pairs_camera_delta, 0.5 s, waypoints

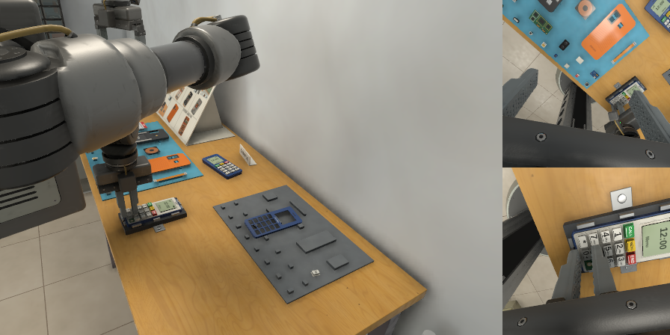R -282 97 779, -6 86 50, 86 -21 47, 14. L -323 -278 856, -6 86 51, 89 27 -36, 110. Base. Camera 1384, 5 -86 -51

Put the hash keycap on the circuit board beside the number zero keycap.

R: position x=+5 y=-11 z=-8 rotation rx=+0.0 ry=+0.2 rz=+0.1 grip=+5 | L: position x=+0 y=+0 z=+0 | base forward=+0 left=+0 turn_left=+0.0
